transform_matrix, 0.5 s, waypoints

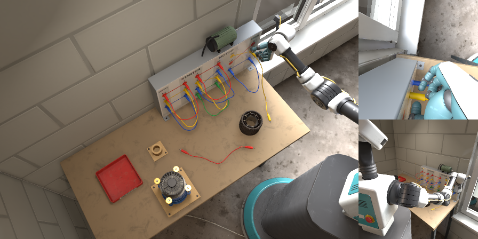R 626 -485 166, 75 36 -56, -41 -42 -81, 11, tips 17 29 106, 17 66 108, 7 43 73, -10 40 63, -22 40 57. Base. Camera 457 435 1418, 23 -32 -92, -87 -49 -5
matrix: 0.523 -0.412 0.746 0.626 -0.836 -0.418 0.356 -0.485 0.165 -0.810 -0.563 0.166; gripper: 0.011; thumb: 0.017 0.029 0.106; index: 0.017 0.066 0.108; middle: 0.007 0.043 0.073; ring: -0.010 0.040 0.063; little: -0.022 0.040 0.057
base: 0.000 0.000 0.000

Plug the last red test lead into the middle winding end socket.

matrix: 0.542 -0.359 0.760 0.557 -0.801 -0.495 0.337 -0.469 0.256 -0.791 -0.556 0.202; thumb: 0.016 0.029 0.107; index: 0.017 0.065 0.108; middle: 0.007 0.043 0.074; ring: -0.010 0.040 0.066; little: -0.021 0.040 0.059
